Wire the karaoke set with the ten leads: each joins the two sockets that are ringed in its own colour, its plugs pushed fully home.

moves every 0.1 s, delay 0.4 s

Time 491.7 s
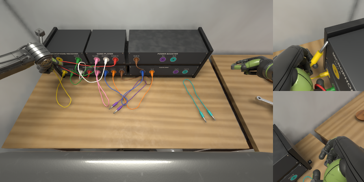C559 R608594344448565555581517556014t517526606i517567608m506543574r490540566l478539559e635547230 L390620365515585550599483499014t517474606i517433608m506457574r490460566l479461560e376557273 E500558

L512503480m499500500
L515505479t500500501
L518506477
L519507476
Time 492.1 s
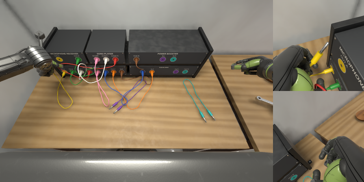C559 R608594344448565555581517556014t517526606i517567608m506543574r490540566l478539559e635547230 L391620361515585550599483500014t518473606i517433608m507456574r490460566l479461560e375556270 E500558

L519507477
L519508477
L519510478
L519512479e502503504
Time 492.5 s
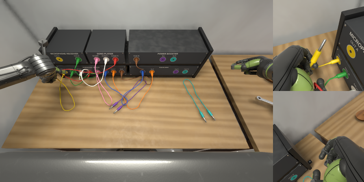C559 R608594344448565555581517556014t517526606i517567608m506543574r490540566l478539559e635547231 L397623352515585550599483500014t518473606i517433608m506456574r490460566l479461560e373557267 E500558

L519513480
L519514480
L518514481e504514504
L516512483e504520500
